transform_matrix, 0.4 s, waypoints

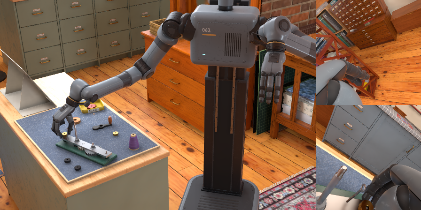R 412 -667 70, 0 1 -100, 69 -72 -1, 19, tips 17 30 123, 25 66 124, 6 66 124, -13 41 60. L 560 216 436, 0 1 -100, -100 1 0, 96, tips 17 13 122, 29 -106 123, 6 -107 125, -18 -107 121. Base. Camera 1977 252 1094, -85 -26 -45, -27 96 -3
right matrix: 0.721 0.692 0.000 0.412 0.692 -0.721 0.012 -0.667 0.008 -0.009 -1.000 0.070; gripper: 0.019; thumb: 0.017 0.030 0.123; index: 0.025 0.066 0.124; middle: 0.006 0.066 0.124; ring: -0.013 0.041 0.060
left matrix: -0.008 -1.000 -0.002 0.560 -1.000 0.008 0.010 0.216 -0.010 0.002 -1.000 0.436; gripper: 0.096; thumb: 0.017 0.013 0.122; index: 0.029 -0.106 0.123; middle: 0.006 -0.107 0.125; ring: -0.018 -0.107 0.121
base: 0.000 0.000 0.000

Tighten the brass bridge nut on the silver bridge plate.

right matrix: 1.000 -0.010 0.005 0.413 -0.010 -1.000 0.004 -0.667 0.005 -0.004 -1.000 0.071; gripper: 0.004; thumb: 0.019 0.041 0.120; index: 0.024 0.059 0.123; middle: 0.006 0.061 0.123; ring: -0.013 0.042 0.057
left matrix: -0.008 -1.000 -0.002 0.561 -1.000 0.008 0.009 0.216 -0.009 0.002 -1.000 0.436
